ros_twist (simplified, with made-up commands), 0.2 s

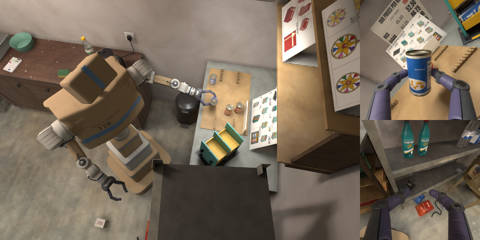R 333 -251 893, 85 11 -52, 17 -98 6, 40, tips 0 -29 146, 0 28 147. L 301 629 952, 90 40 -16, 19 -70 -69, 45, tips 0 30 145, 0 -31 146. Base. Camera 719 -104 2306, -32 30 -90, 71 71 -1

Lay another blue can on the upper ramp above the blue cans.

right_twist: {linear: {x: 0.000, y: 0.000, z: 0.000}, angular: {x: 0.00, y: 0.00, z: 0.00}}
right_gripper: {position: 0.040}
right_thumb: {thumb_x: 0.000, thumb_y: 0.000, thumb_z: 0.000}
right_index: {index_x: 0.000, index_y: 0.000, index_z: 0.000}
left_twist: {linear: {x: 0.082, y: -0.096, z: 0.032}, angular: {x: 0.31, y: 0.37, z: -0.54}}
left_gripper: {position: 0.030}
left_thumb: {thumb_x: 0.000, thumb_y: 0.000, thumb_z: 0.000}
left_index: {index_x: 0.000, index_y: 0.000, index_z: 0.000}
cmd_vel: {linear: {x: 0.000, y: 0.000}, angular: {z: 0.00}}
